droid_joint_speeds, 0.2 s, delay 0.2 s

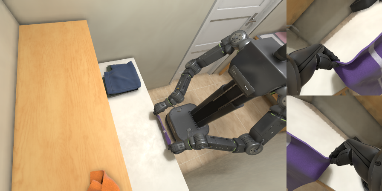R joints 29 12 -48 80 -5 -54 52, 591 -36 78, 21 8 -98, 98 4 21, 0, tips 10 32 105, 20 40 105, 6 42 107, -8 36 47, -18 35 43. L joints 20 28 -31 87 13 -45 33, 589 201 77, 21 -8 -98, -98 3 -21, 0, tips 11 -34 105, 21 -41 105, 5 -41 105, -8 -36 47, -18 -35 42. Torso joints 841. Base. Camera 914 212 980, -27 -40 -87, -93 33 14

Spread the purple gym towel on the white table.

[-0.01, 0.01, 0.00, 0.02, 0.00, -0.01, 0.00, 1.00, 0.000, 0.000, 0.000, 0.000, 0.000, 0.000, 0.000, 0.000, 0.000, 0.000, 0.000, 0.000, 0.000, 0.000, 0.000, -0.01, 0.00, 0.00, 0.02, -0.01, -0.01, 0.01, 1.00, 0.000, 0.000, 0.000, 0.000, 0.000, 0.000, 0.000, 0.000, 0.000, 0.000, 0.000, 0.000, 0.000, 0.000, 0.000, 0.000, 0.236, 0.002, 0.00]
